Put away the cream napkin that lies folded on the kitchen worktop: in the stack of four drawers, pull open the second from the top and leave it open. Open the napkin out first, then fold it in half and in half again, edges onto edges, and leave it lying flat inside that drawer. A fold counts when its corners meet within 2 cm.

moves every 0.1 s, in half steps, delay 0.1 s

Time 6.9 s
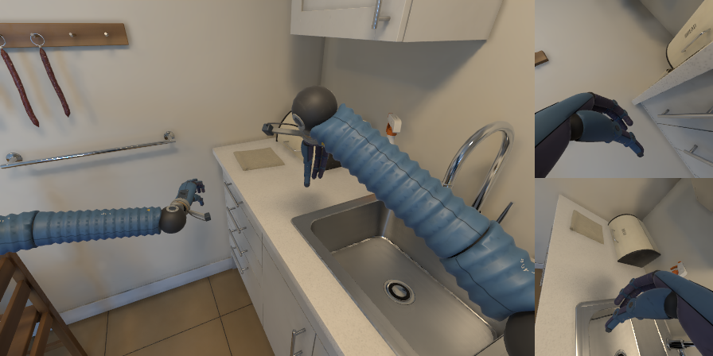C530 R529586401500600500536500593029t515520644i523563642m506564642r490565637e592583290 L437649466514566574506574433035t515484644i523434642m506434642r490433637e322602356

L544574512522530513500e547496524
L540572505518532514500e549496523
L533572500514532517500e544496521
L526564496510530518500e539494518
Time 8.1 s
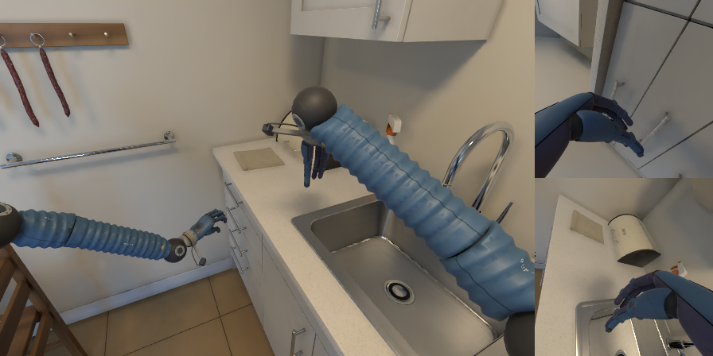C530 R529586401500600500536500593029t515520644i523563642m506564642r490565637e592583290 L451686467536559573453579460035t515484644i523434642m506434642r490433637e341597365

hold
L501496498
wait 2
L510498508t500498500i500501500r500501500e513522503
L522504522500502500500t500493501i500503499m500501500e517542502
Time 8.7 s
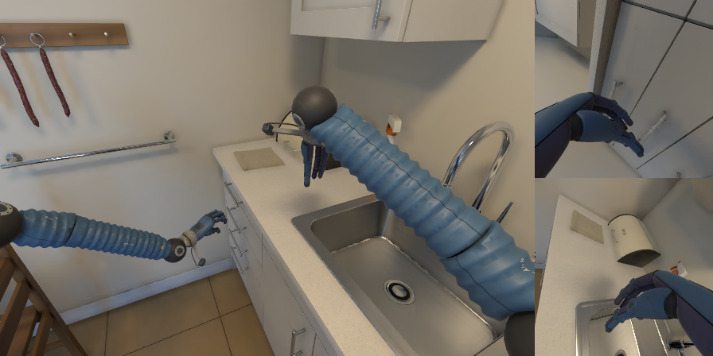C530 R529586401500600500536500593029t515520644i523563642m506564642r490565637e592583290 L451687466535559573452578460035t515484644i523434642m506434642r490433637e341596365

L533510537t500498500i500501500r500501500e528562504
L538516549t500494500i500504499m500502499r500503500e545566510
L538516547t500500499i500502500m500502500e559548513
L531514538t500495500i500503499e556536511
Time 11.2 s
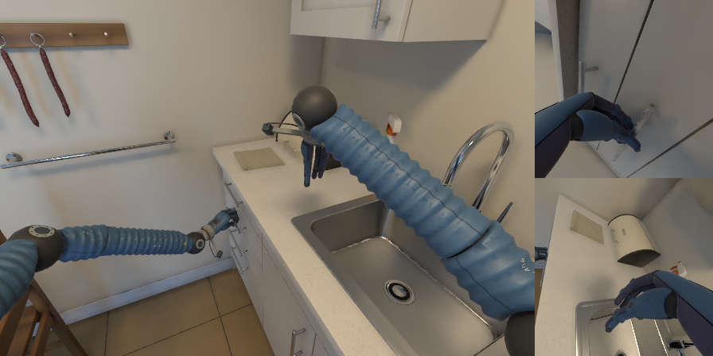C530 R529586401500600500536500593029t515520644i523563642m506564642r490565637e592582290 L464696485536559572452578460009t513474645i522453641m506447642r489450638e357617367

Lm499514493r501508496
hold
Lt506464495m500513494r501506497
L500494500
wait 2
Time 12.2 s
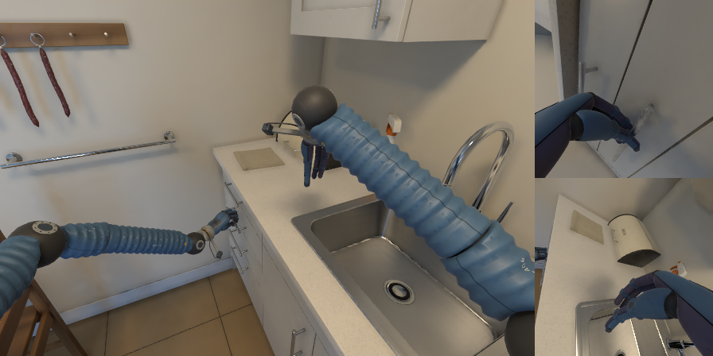C530 R529586401500600500536500593029t515520644i523563642m506564642r490565637e592582290 L464696485536558573452578461009t513474645i520452642m507448642r490451637e359614368

Le551462515
Le552462512
Le556464511
L502494500t508464495e560468511
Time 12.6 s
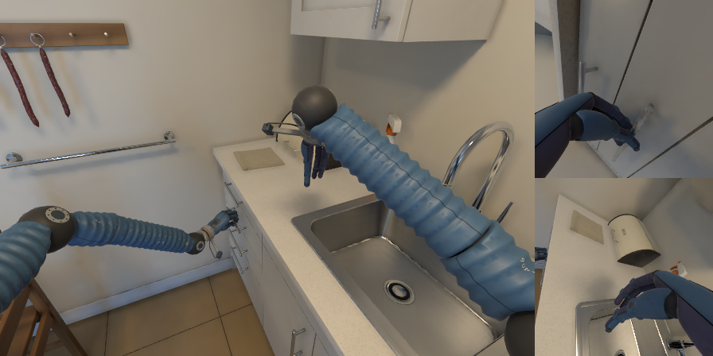C530 R529586401500600500536500593029t515520644i523563642m506564642r490565637e592582290 L464696484537558572452579461009t513473645i520452642m507447643r490456635e366604371

Le561470508
Le550480505
L500494502
hold
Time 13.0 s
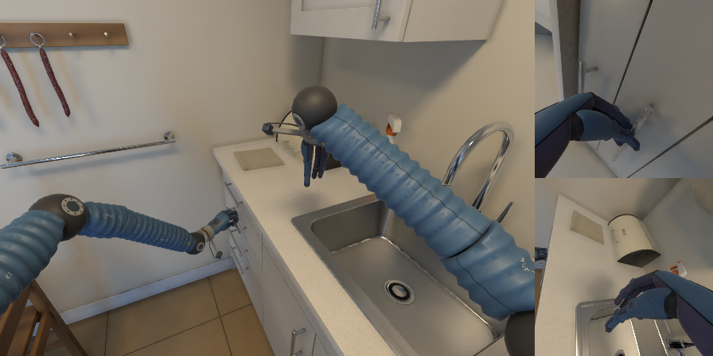C530 R529586401500600500536500593029t515520644i523563642m506564642r490565637e592582290 L464696484537558572452578461009t513473645i520452642m507447643r490456635e376596372

hold
L484494493e483512498
L465494483e452516495
L436494472497498505500t508466495m498515493e409518488
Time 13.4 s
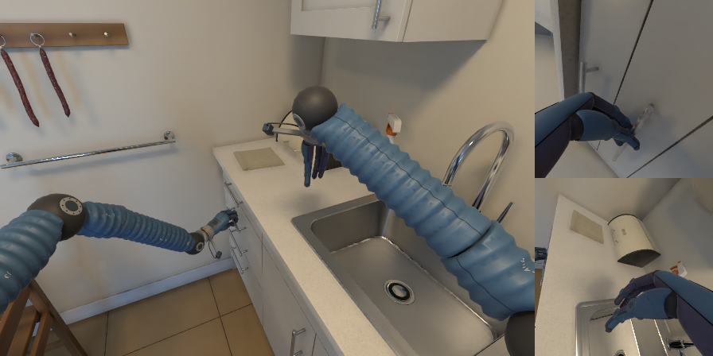C530 R530586401500600500536500593029t515520644i523563642m506564642r490565637e592582290 L463696484537559572451578461008t514471645i520450643m507445644r490456635e375596372

L408492460496498509500t503468494m498516492e374518478
L386490451493498514500e352514467
L379488450490498519500e355512458
R500498498 L391488456489500523500t506469495i498524488e370514455
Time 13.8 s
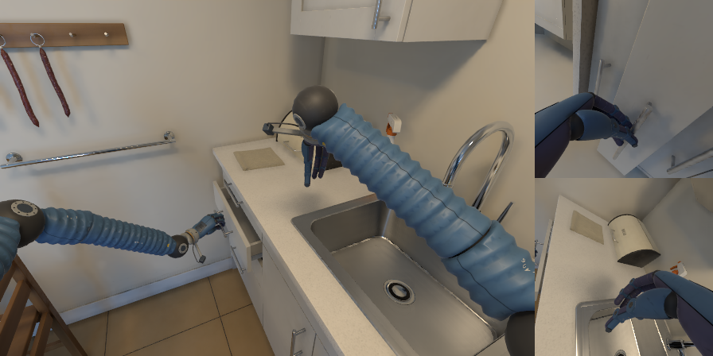C530 R529585400500600500536500593029t515520644i523563642m506564642r490565637e592582290 L445696476531564570445572458007t512467644i520447644m505443645r490456635e351598368

L398490458487500524500e381514450
L398492458487500524500t506467494i498523488m500515493e391512447
R503496497 L395492455489500523500e401504447
L393492455489500523500e414494450
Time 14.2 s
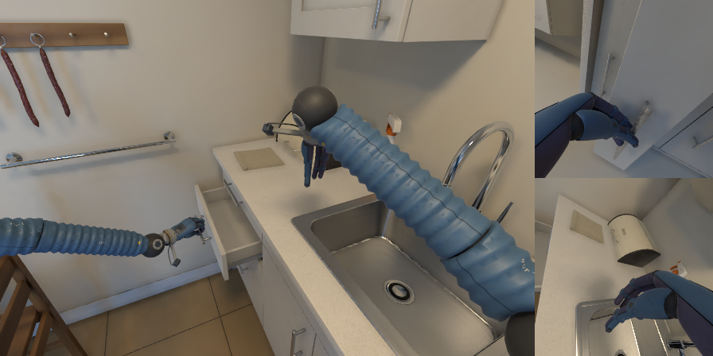C530 R530586401500600500536500593029t515520644i523563642m506564642r490565637e592583290 L424696466519574565434558453008t513468645i516447644m505444644r490456635e324599357

L393490457489498523500m501513494e427478453
R501496498 L400492458489498523500e436476455
L409492462489498523500e448478461
L429494469492498516500e460486468
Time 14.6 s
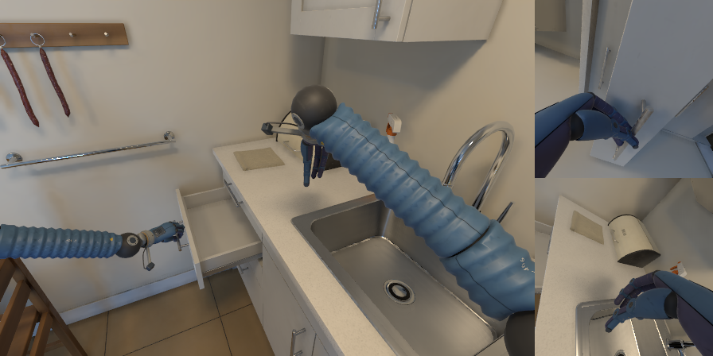C530 R529586401500600500536500593029t515520644i523563642m506564642r490565637e592582290 L403696457507580559425543450008t513469645i516447643m505445643r490456635e307595346

L450496479493498512500e480486484
L471496488i503526487m500514493e498488499
hold
L496498501497498507500t505470495
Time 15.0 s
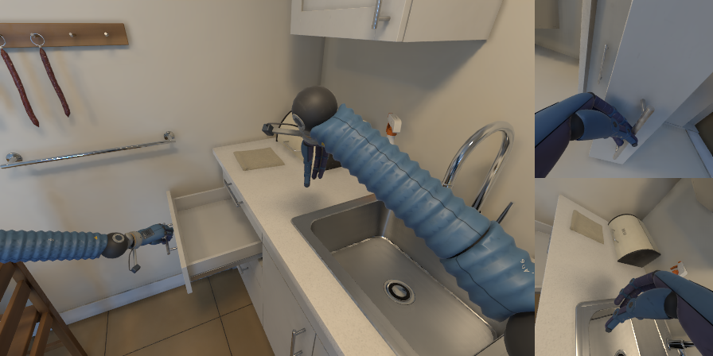C530 R529586401500600500536500593029t515520644i523563642m506564642r490565637e592583290 L394695453503582557423539449007t513466644i516445644m505444645r490456635e299594340

hold
hold
Le526472523
Le536456531
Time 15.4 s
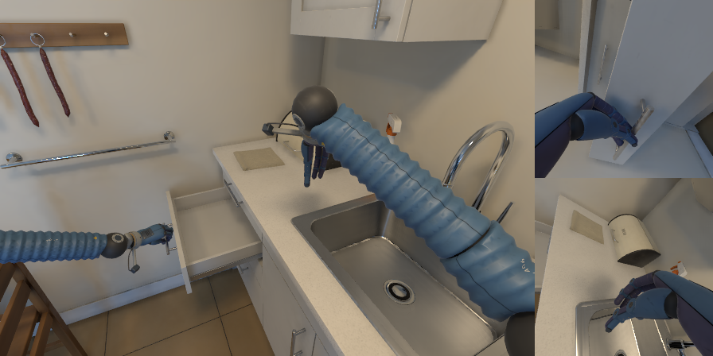C530 R529586401500600500536500593029t515520644i523563642m506564642r490565637e592583290 L394695453504582557423539449007t512466644i516445644m505444645r490456635e298595339

Le541446534
Le540446532
Le545450535
Le547448534
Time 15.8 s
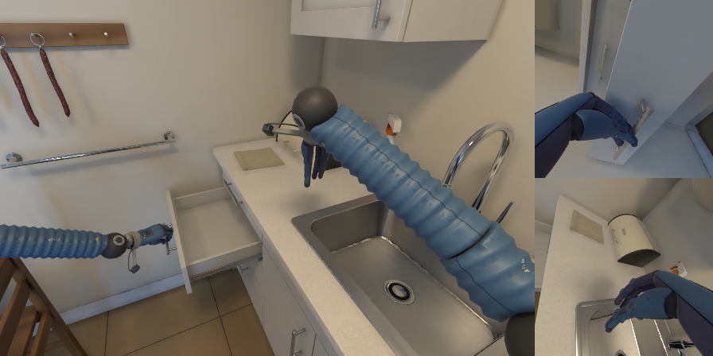C530 R529586401500600500536500593029t515520644i523563642m506564642r490565637e592583290 L394695453504582557423539449007t512466644i515445644m505444645r490456635e301589342

hold
Le537468526
L496498501t505469495i502527487
hold
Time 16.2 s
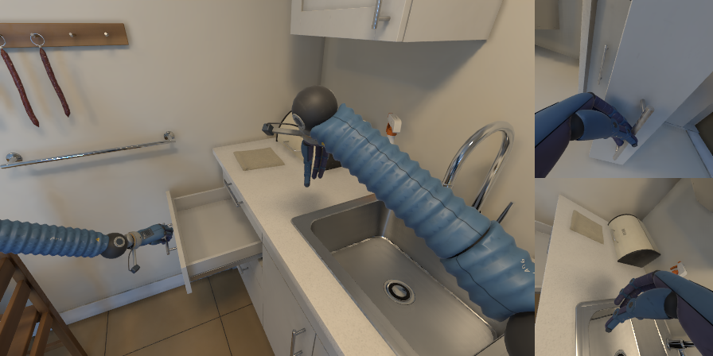C530 R529586401500600500536500593029t515520644i523563642m506564642r490565637e592583290 L394695453504582557423539449007t512466644i516445644m505444645r490456635e304584344

Li499526487
Li490518491m499516492
L482498492e502498501
L455496482496498507500t506471494i497525487e470512476
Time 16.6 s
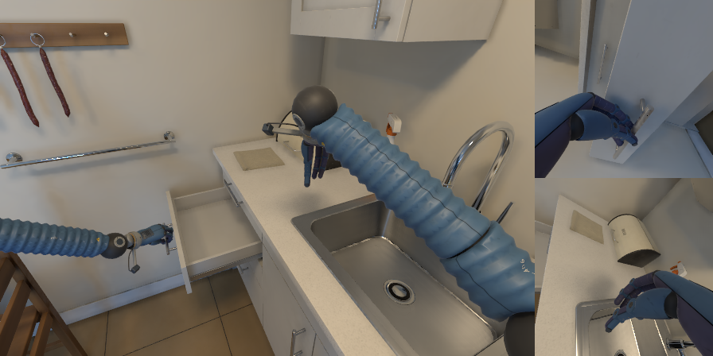C530 R529586401500600500536500593029t515520644i523563642m506564642r490565637e592583290 L394696453503582557423538449005t513465645i523446645m505442645r490456635e305583345

L424496466496498507500e439524449
L406496458496498507500i492523488e430530436
R499494496 L408496458496498507500e433526434
L422494465496498507500e450516446
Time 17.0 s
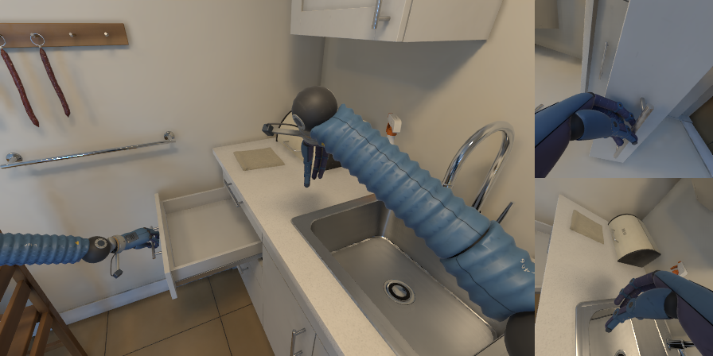C530 R529586401500600500536500593029t515520644i523563642m506564642r490565637e592583290 L379695446500582557422536448005t514463645i528446645m505441646r490456635e292588333

L450496479t507473495i492526487e478502474
L480494492e500492500
hold
hold
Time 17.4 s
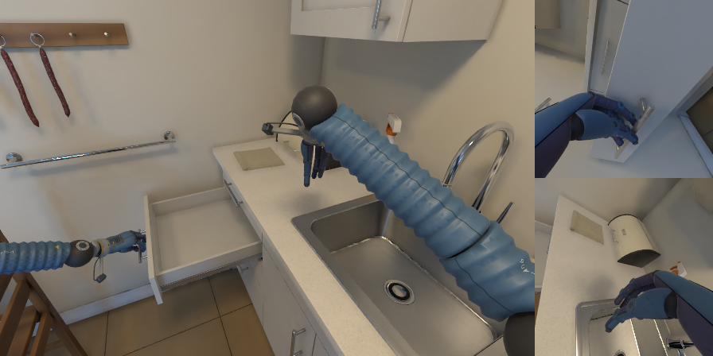C530 R529586401500600500536500593029t515520644i523563642m506564642r490565637e592583290 L370695442500582557422535449004t515464645i532448644m505442646r490456635e283593323

L501494498500500500500t507471495i486524487
Li486525486
L499494496
R501496496 Lt509470494
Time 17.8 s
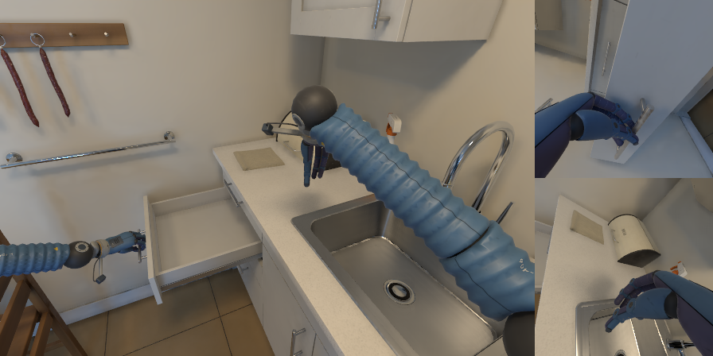C530 R529585401500600500536500593029t515520644i523563642m506564642r490565637e592583290 L370695442501582558422537449005t515465646i523446645m505444645r490456635e282595321

R501498498 L500494498
hold
Lt505481497i498517493m500509496
Lt501497499i500503499m500502499
Lt500501500i500499500m500499500r500499500
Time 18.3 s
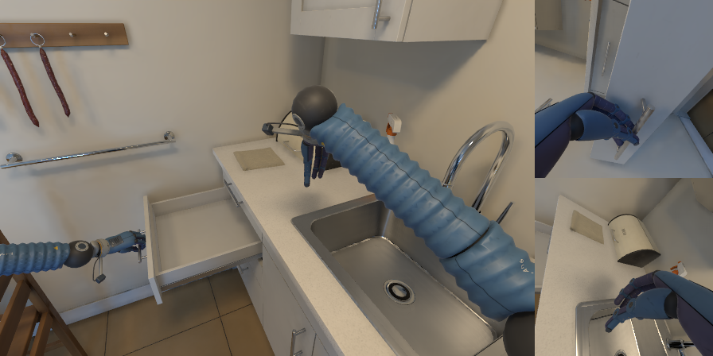C530 R529586401500600500536500593029t515520644i523563642m506564642r490565637e592583290 L370695442501582557422536450006t515466646i523446645m505444645r490456635e282594322

hold
Lt500500501i499500500m500498500r500498500
Lt500501500i499500499r500498500
Lt500504500i499497499m499495499r500496500
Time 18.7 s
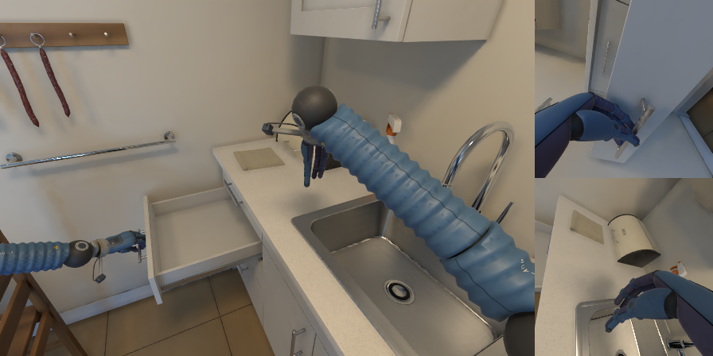C530 R529586401500600500536500593029t515520644i523563642m506564642r490565637e592583290 L369695442500582557422536449010t515467646i522443645m505443646r490454635e282594322

Lt500510500i499493498m500491498r500489501
Lt500510499i500494497m501491497r500488502
Li501497498m501493497r500489502
L506488499499500502500i501501499m501496498
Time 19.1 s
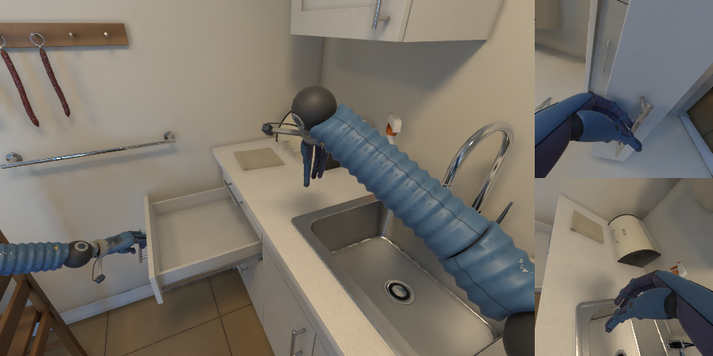C530 R529586401500600500536500593029t515520644i523563642m506564642r490565637e592583290 L369695442500582557422536449026t515477646i522436642m505437642r490443636e282594322

L505476495495498505500t500500499m501497499
L504466491i501503500m501497500r500499500e506474507
L502442483m501498500e491478488
L500420475t500503500i500498500m501497501r500496500e480478474
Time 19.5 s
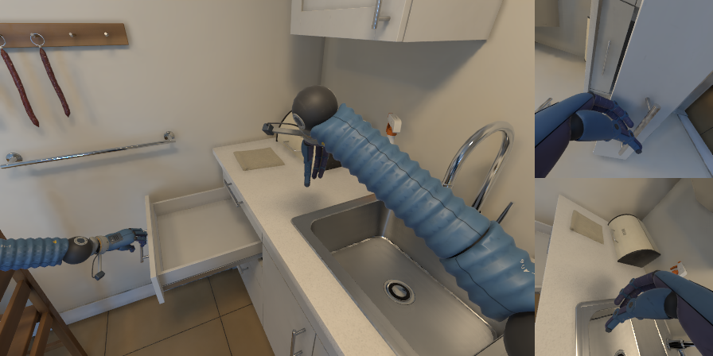C530 R530586401500600500536500593029t515520644i523563642m506564642r490565637e593583290 L369691441498583555422533447027t515478644i523438642m506435641r490439637e282590322

Re495498505 L504398481t500507500i500494500m500497501r500493500e481470472
L509398488t500506500e489472478
Re494510508 L516392498e495470487
L522384507e501466496
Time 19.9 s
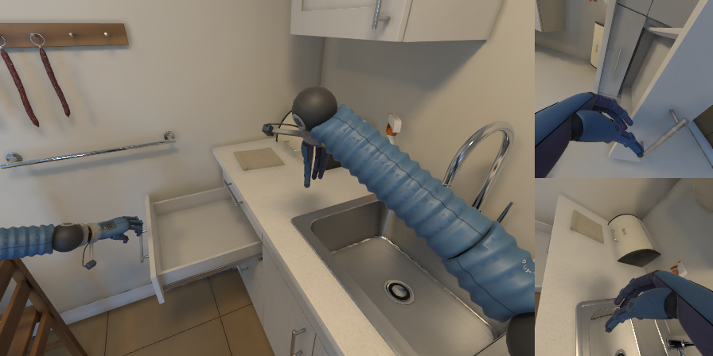C530 R529586401500600500536500593029t515520644i523563642m506564642r490565637e593583290 L371671438498583555422533447037t515484644i523433642m506432642r490432637e278585315

L532390513499500502500e508470508
L544394520499500504500e518472523
L557406526499502506500e535468543
L571422533498502509500e549472560
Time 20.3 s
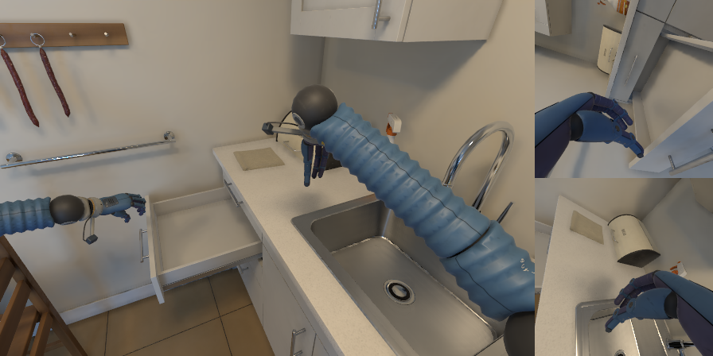C530 R529585401500600500536500593029t515520644i523563642m506564642r490565637e592583290 L378649442496584555421531447037t515485644i523433642m506432642r490432637e278579315

L583432540498502511500e560480572
L590440543498502511500e565488575
L594444542500502510500e573476575
L594446540500502510500e583460575
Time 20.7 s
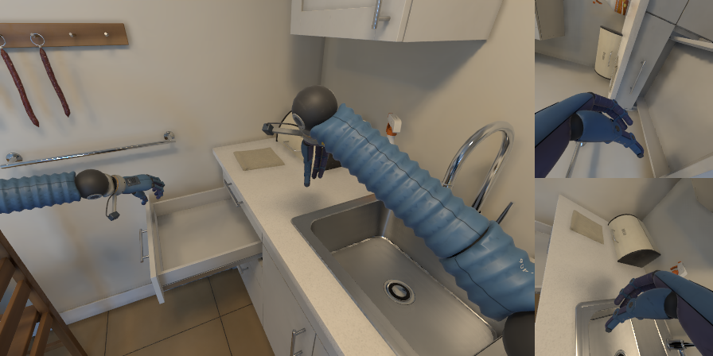C530 R529586401500600500536500593029t515520644i523563642m506564642r490565637e592583290 L395636451491584553418524448037t515485644i523433642m506432642r490432637e289574328

R501496496 L594444542498502511500
L594446542498502511500
L592448542498502511500
L592448542498502511500e604452558
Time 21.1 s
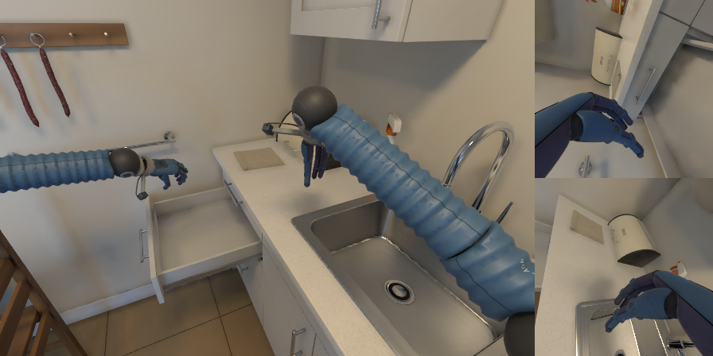C530 R529586401500600500536500593029t515520644i523563642m506564642r490565637e592583290 L415626460485584552416517449037t515485644i523433642m506432642r490432637e307564342

L592446542500502510500e607454553
L592446542500502510500e612458550
L592450542498502511500
L597454545500502510500
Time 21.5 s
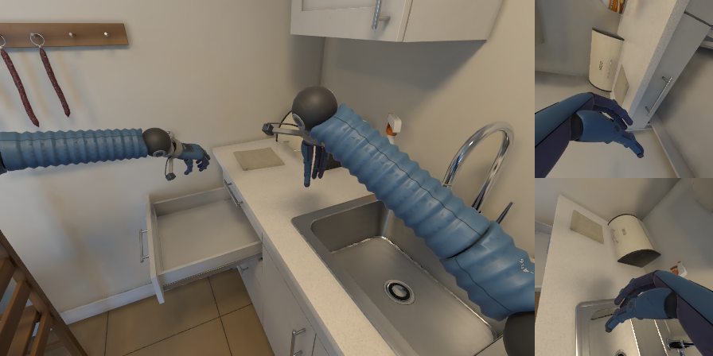C530 R529586401500600500536500593029t515520644i523563642m506564642r490565637e592583290 L434616470480584551414510450037t515485644i523433642m506432642r490432637e328554353

L597464547500502508500
L598474549499500506500e626496538
L596482551501500504500
L598488551501502504500
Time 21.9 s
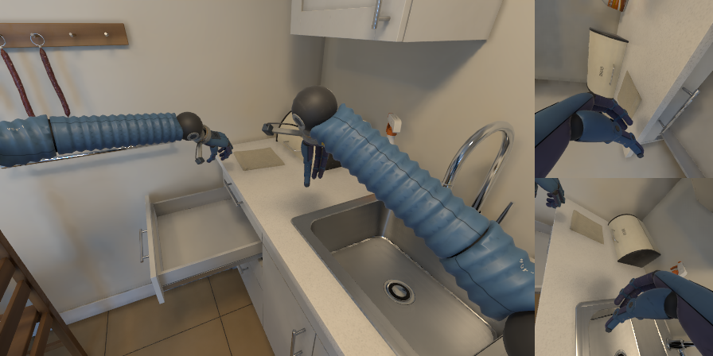C530 R529586401500600500536500593029t515520644i523563642m506564642r490565637e592583290 L454610480475583550413504450037t515485644i523433642m506432642r490432637e352550361

L596498551
L595506554502500501500e638544527
L590510553e640550520
L586508550e641558514
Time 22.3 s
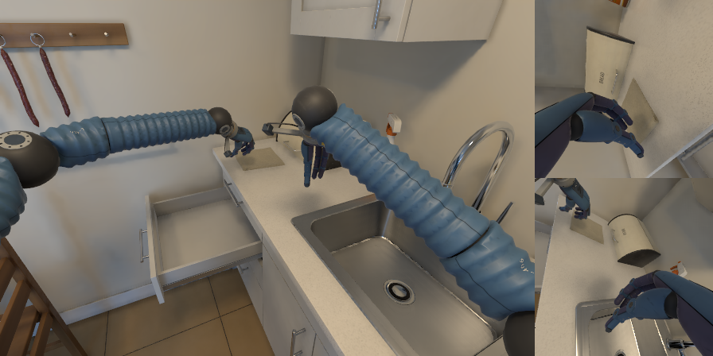C530 R529586401500600500536500593029t515520644i523563642m506564642r490565637e592583290 L474611492474583550413502451037t515485644i523433642m506432642r490432637e378555367

L569508539
L550504527
L526500516
hold
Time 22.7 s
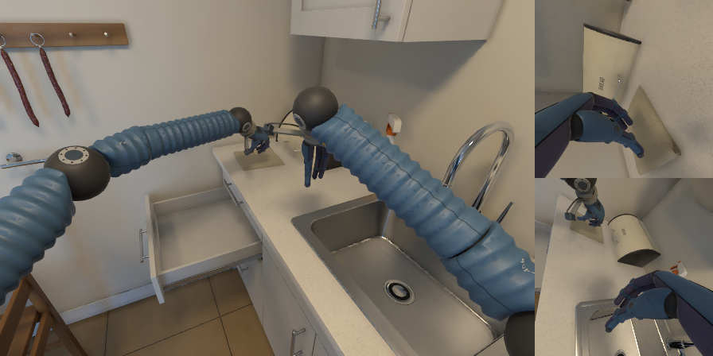C530 R530586401500600500536500593029t515520644i523563642m506564642r490565637e592583290 L488613500474583550413502451037t515485644i523433642m506432642r490432637e401564369

hold
hold
hold
E490500
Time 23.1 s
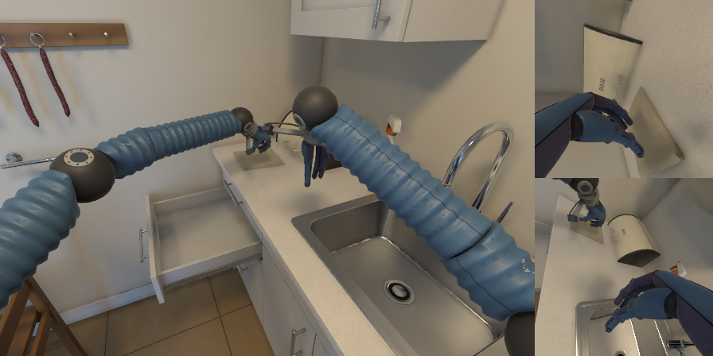C530 R530586400500600500536500593029t515520644i523563642m506564642r490565637e592583290 L489613501474582550413503451037t515485644i523433642m506432642r490432637e404565368

L499496496 E466500
E433500
E400500
E377500
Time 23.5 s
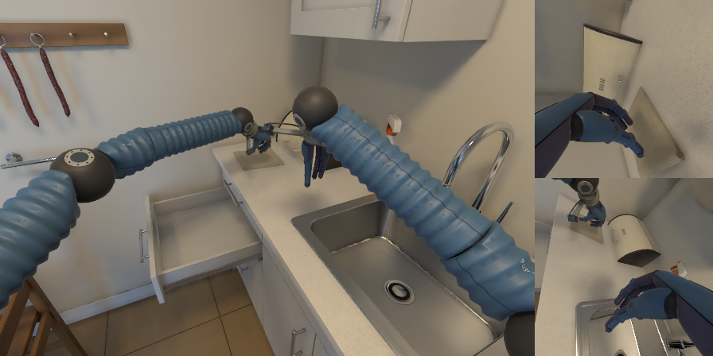C530 R530586401500600500536500593029t515520644i523563642m506564642r490565637e592583290 L489613501474582550413503451037t515485644i523433642m506432642r490432637e404565369

E369500
E376500
E398500
E433500
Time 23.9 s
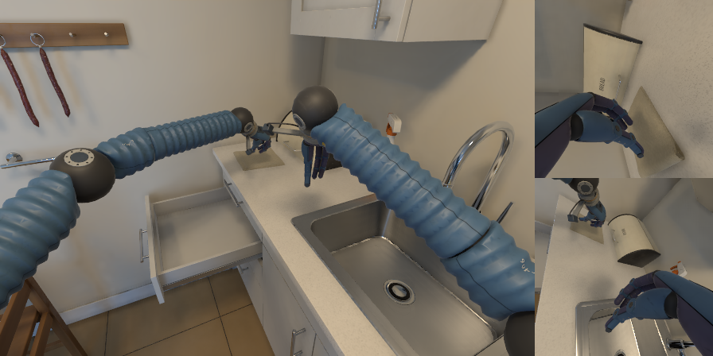C530 R530586401500600500536500593029t515520644i523563642m506564642r490565637e592583290 L489613501474582550413503451037t515485644i523433642m506432642r490432637e404565369

hold
hold
hold
hold
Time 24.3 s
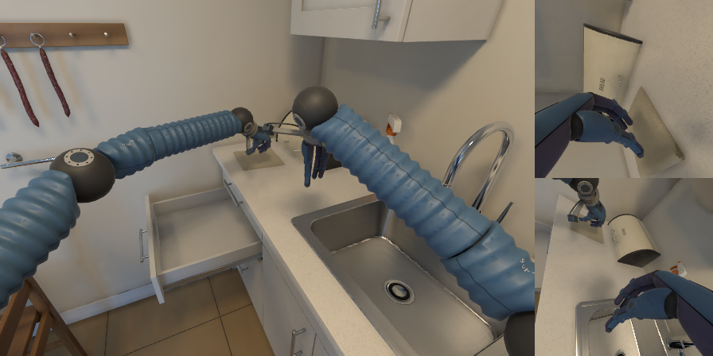C530 R530586401500600500536500593029t515520644i523563642m506564642r490565637e592583290 L489613501474582550413503451037t515485644i523433642m506432642r490432637e404565369

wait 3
E511500
E537500
E571500
E601500
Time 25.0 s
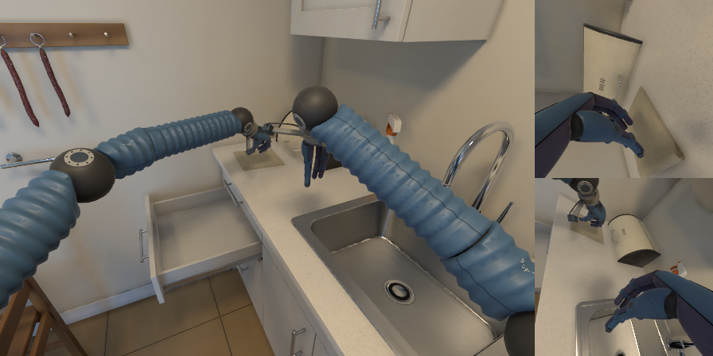C530 R530586401500600500536500593029t515520644i523563642m506564642r490565637e592583290 L489613501474582550413503451037t515485644i523433642m506432642r490432637e404565369

E620500
E623500
E608500
E578500
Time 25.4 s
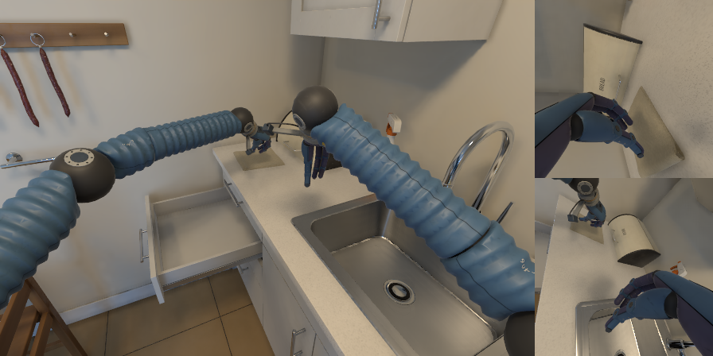C530 R530586401500600500536500593029t515520644i523563642m506564642r490565637e592583290 L489613501474582550413503451037t515485644i523433642m506432642r490432637e404565369

hold
hold
hold
hold
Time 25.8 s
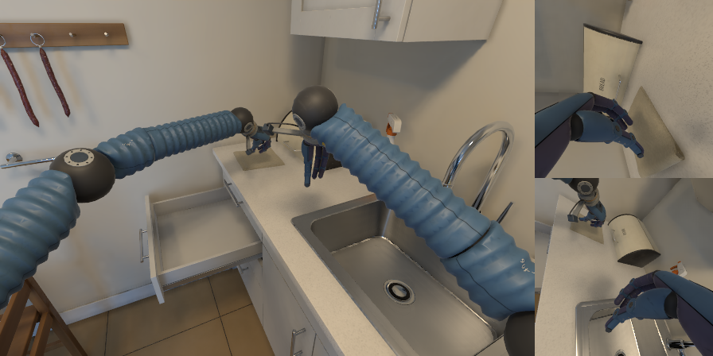C530 R530586401500600500536500593029t515520644i523563642m506564642r490565637e592583290 L489613501474582550413503451037t515485644i523433642m506432642r490432637e404565369

hold
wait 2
R509498490 L499506503500502500500
R521502480 L497518510502504499500
R536506471 L496534518501506497500
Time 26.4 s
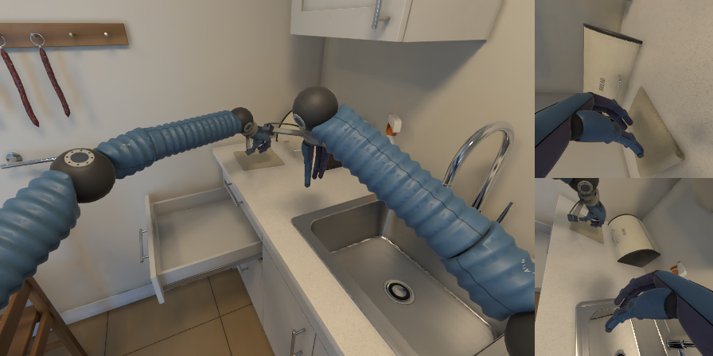C530 R530586400500600500536500593029t515520644i523563642m506564642r490565637e593583290 L489613502474582551413503451037t515485644i523433642m506432642r490432637e404566369

R546508463 L494538525503506497500
R553506458 L495542523503506497500
R551506459 L494538519504506499500
R540504467 L494532508
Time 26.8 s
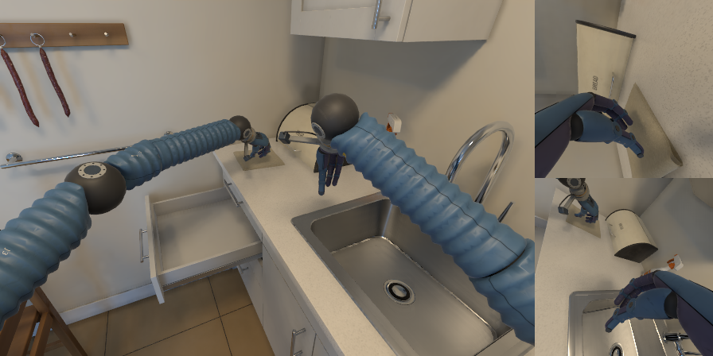C530 R539588393500600500536500593029t515520644i523563642m506564642r490565637e600585282 L488622507478582553411505455037t515485644i523433642m506432642r490432637e407575370

R526504476 L497524499
R513500487 L499510496
hold
hold
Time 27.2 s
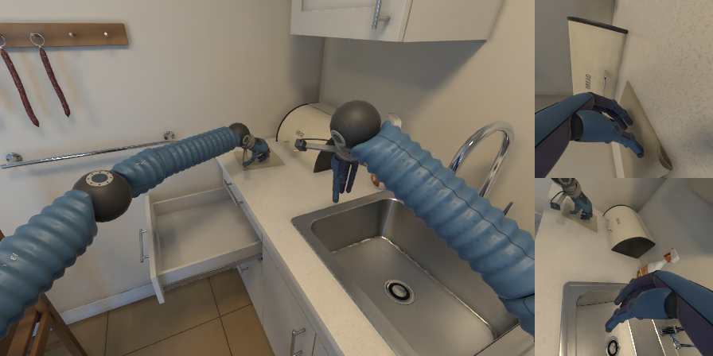C530 R546589388500600500536500593029t515520644i523563642m506564642r490565637e605587276 L488628509479582554410505457037t515485644i523433642m506432642r490432637e408579370

L496496495
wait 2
R495496498
R493496498
R494496500 L498496494
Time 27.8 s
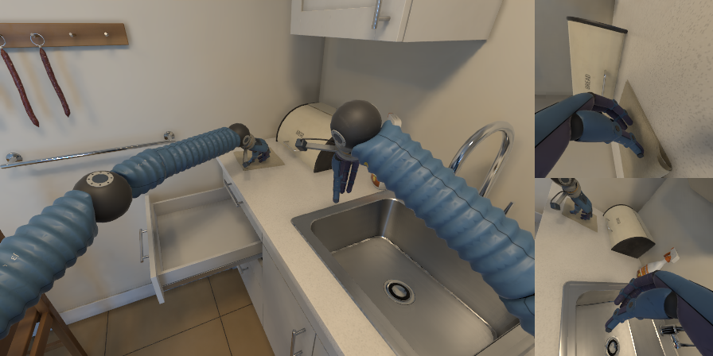C530 R546589388500600500536500593029t515520644i523563642m506564642r490565637e605587276 L488628509479582554410505457037t515485644i523433642m506432642r490432637e409580370

hold
L498496494
hold
L496498495
L496504493499500498500
L496508493
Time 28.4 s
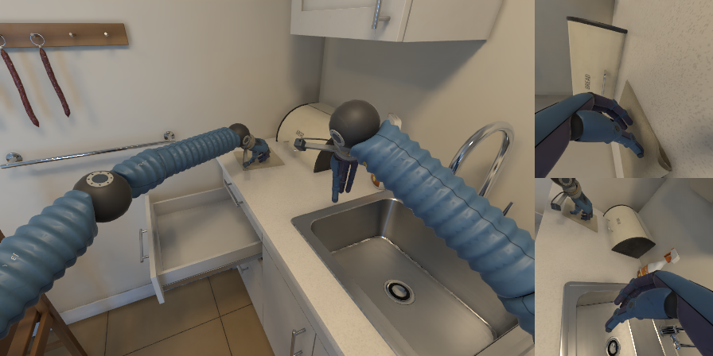C530 R545589389500600500536500593029t515520644i523563642m506564642r490565637e605587276 L488628509479582554410505457037t515485644i523433642m506432642r490432637e408580370

L496504495
L496500495
L496502495
hold
hold
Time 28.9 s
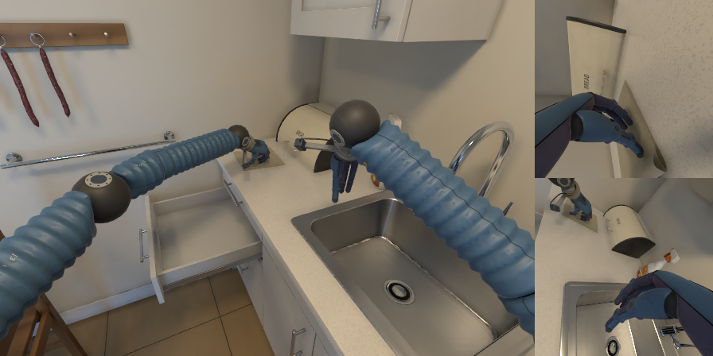C530 R546589388500600500536500593029t515520644i523563642m506564642r490565637e605587276 L488630509480582554410506457037t514485644i523433642m506432642r490432637e408580370

L499502490
L503502478t501501500
L508502461500498500500t502501500
L513502440
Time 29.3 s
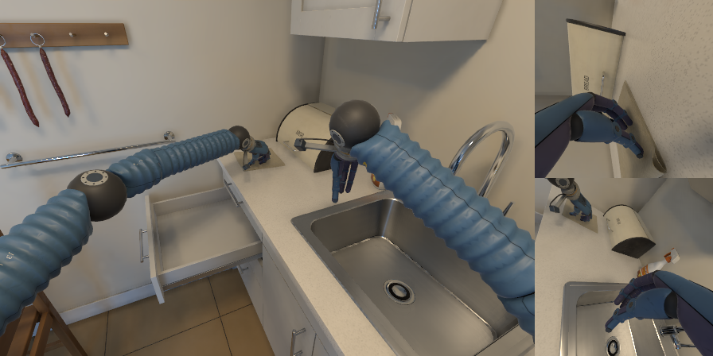C530 R545589389500600500536500593029t515520644i523563642m506564642r490565637e605587276 L488630506480582554410506456037t514485644i523433642m506432642r490432637e405579371

L519502426498496501500i501499501
L521502419
L524504416498496501500t503500500
L523504414498496501500
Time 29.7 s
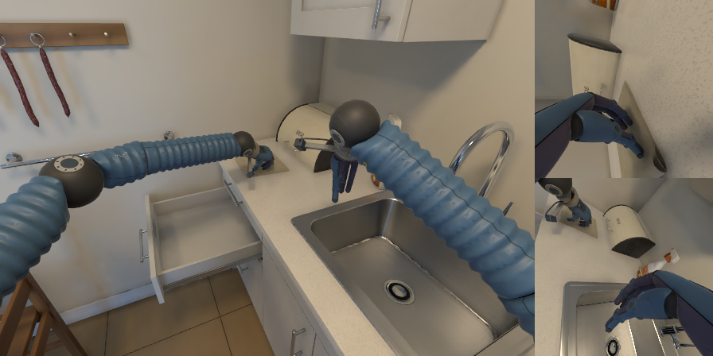C530 R545589388500600500536500593029t515520644i523563642m506564642r490565637e605587276 L493630492478582554411506454038t514485644i523433642m506432642r490432637e395570370

L523504414498496501500i501498501
L521504414498496501500
L523504414498496501500
L522504416498496501500i501499500
